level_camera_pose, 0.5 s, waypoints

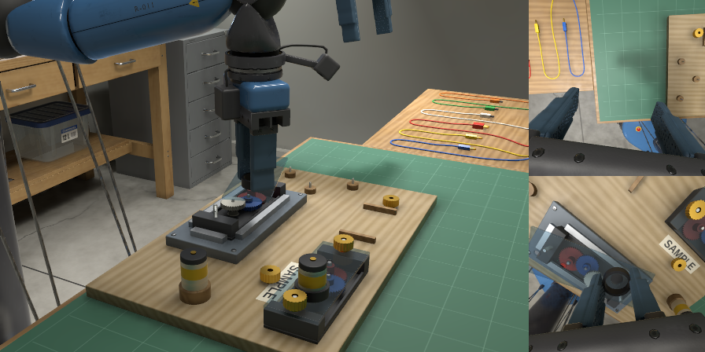R -10 268 684, 0 100 0, 39 0 -92, 34. L 178 140 1036, 18 98 -12, -66 3 -75, 94. Base. Camera 370, 0 37 93, 100 0 0
R498567421500600500539500408034 L545535509518598488434503425094 B500500500

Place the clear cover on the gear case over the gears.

R490570423499600500510500400024
